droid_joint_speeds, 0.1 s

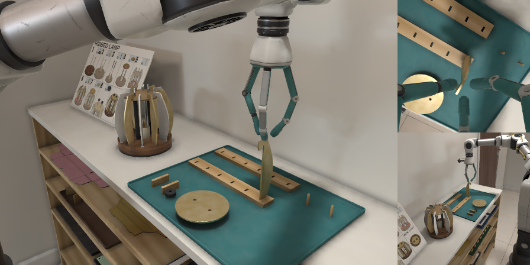R joints 123 51 -121 83 -72 86 -67, 576 -302 186, 1 0 -100, 6 -100 0, 20, tips 0 -16 199, 14 8 199, -14 8 199. Torso joints 340. Base. Camera 59 -779 478, 54 75 -39, 81 -58 -1

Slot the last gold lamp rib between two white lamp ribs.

[-0.08, 0.00, -0.01, 0.01, -0.04, -0.08, 0.01, 0.88, 0.000, 0.000, 0.000, 0.000, 0.000, 0.000, 0.000, 0.000, 0.000, 0.000, 0.000, 0.000, 0.00]
